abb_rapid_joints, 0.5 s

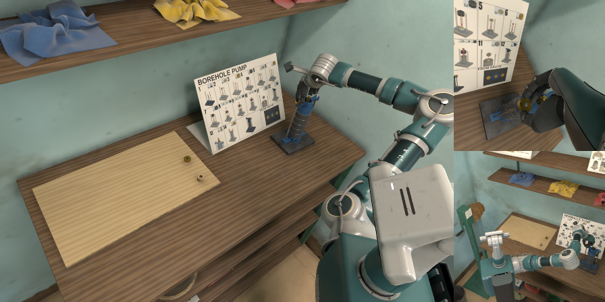R joints 47 139 -63 102 -95 64 -110, 159 -692 238, 0 1 -100, -1 -100 -1, 19, tips 14 31 124, 25 66 125, 6 65 124, -10 41 60, -21 40 54. Torso joints 703. Base. Camera 340 259 886, 4 -69 -72, -98 -18 12
MoveAbsJ [47.4,139.2,-62.6,102.0,-95.1,64.3,-110.2], vmax, fine, tool0;
g_MoveTo 19.5;
Set_thumb [14.3,31.2,123.5];
Set_index [24.5,66.3,124.7];
Set_middle [6.3,65.0,124.3];
Set_ring [-10.0,40.6,59.7];
Set_little [-21.1,39.7,54.4];
Set_torso [703.0];
Set_base [0.0,0.0,0.0];

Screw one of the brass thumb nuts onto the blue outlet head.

MoveAbsJ [22.5,128.4,-48.1,83.6,-83.4,97.2,-57.6], vmax, fine, tool0;
g_MoveTo 4.8;
Set_thumb [16.9,50.6,116.4];
Set_index [22.7,56.0,121.7];
Set_middle [6.1,56.4,120.9];
Set_ring [-10.0,41.9,56.6];
Set_little [-21.4,41.1,51.6];
Set_base [0.0,-0.1,0.0];
